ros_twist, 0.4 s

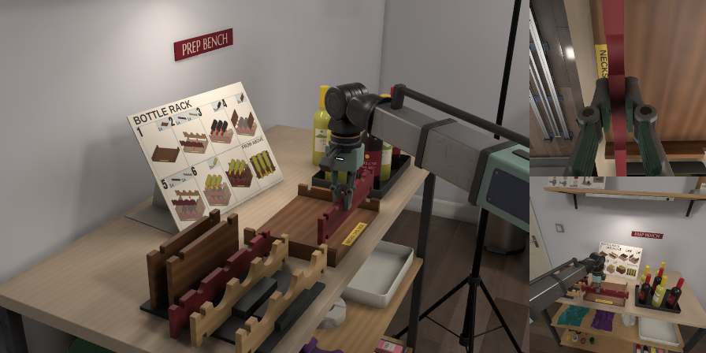R 643 -295 101, -1 1 -100, 100 0 -1, 11. Camera 244 817 642, 43 -82 -38, -88 -47 0

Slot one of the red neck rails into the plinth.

twist: {linear: {x: -0.002, y: 0.001, z: -0.069}, angular: {x: -0.01, y: -0.02, z: -0.02}}
gripper: {position: 0.000}
